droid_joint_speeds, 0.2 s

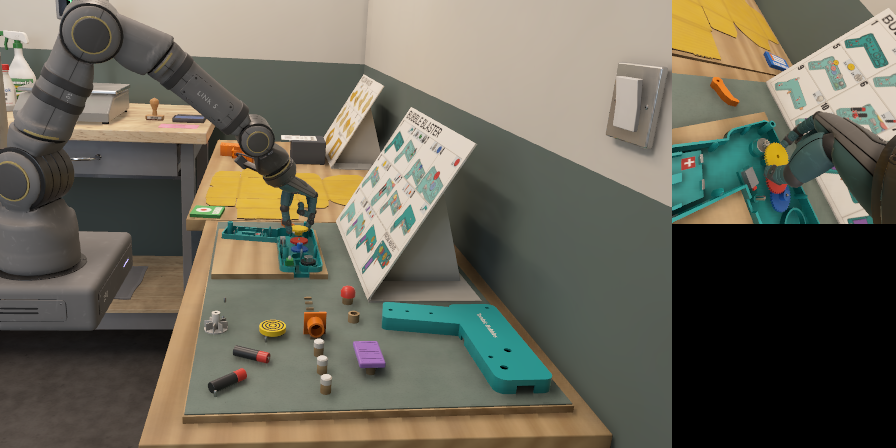R joints 16 20 31 113 0 15 -17, 510 130 53, 0 0 -100, 89 45 0, 17, tips 13 19 104, 13 59 105, 5 38 53. Torso joints 475. Base. Camera 451 -1063 442, 10 95 -30, 99 -9 5

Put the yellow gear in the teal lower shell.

[-0.03, 0.03, -0.03, 0.02, -0.02, -0.05, 0.01, 0.97, -0.003, -0.046, 0.014, -0.002, 0.042, 0.014, 0.000, 0.000, 0.000, 0.000, 0.000, 0.000, 0.00]
